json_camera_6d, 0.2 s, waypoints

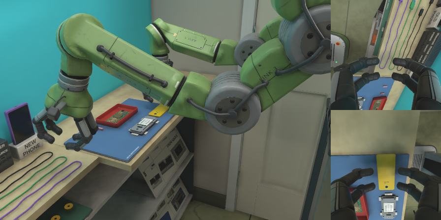R -15 -29 1078, 2 90 43, 90 16 -40, 47, tips 18 -32 131, 18 31 131, -18 31 130, -18 -31 131. L -233 73 667, -30 83 47, -94 -33 -1, 25, tips 18 21 131, 18 -21 131, -18 -20 131, -18 21 131. Camera 1325, -2 -90 -43
{"right": {"position": [-0.015, -0.029, 1.078], "rotation": [0.428, -0.399, 0.811, 0.903, 0.164, -0.396], "gripper": 0.047, "thumb": [0.018, -0.032, 0.131], "index": [0.018, 0.031, 0.131], "middle": [-0.018, 0.031, 0.130], "ring": [-0.018, -0.031, 0.131]}, "left": {"position": [-0.233, 0.073, 0.667], "rotation": [-0.152, 0.446, -0.882, -0.943, -0.333, -0.006], "gripper": 0.025, "thumb": [0.018, 0.021, 0.131], "index": [0.018, -0.021, 0.131], "middle": [-0.018, -0.020, 0.131], "ring": [-0.018, 0.021, 0.131]}}

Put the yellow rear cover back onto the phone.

{"right": {"position": [-0.015, -0.023, 1.078], "rotation": [0.428, -0.399, 0.811, 0.903, 0.165, -0.396], "gripper": 0.047, "thumb": [0.018, -0.032, 0.131], "index": [0.018, 0.032, 0.131], "middle": [-0.018, 0.031, 0.130], "ring": [-0.018, -0.031, 0.131]}, "left": {"position": [-0.233, 0.073, 0.666], "rotation": [-0.153, 0.447, -0.882, -0.943, -0.333, -0.006], "gripper": 0.025, "thumb": [0.018, 0.021, 0.131], "index": [0.018, -0.021, 0.131], "middle": [-0.018, -0.020, 0.131], "ring": [-0.018, 0.021, 0.131]}}
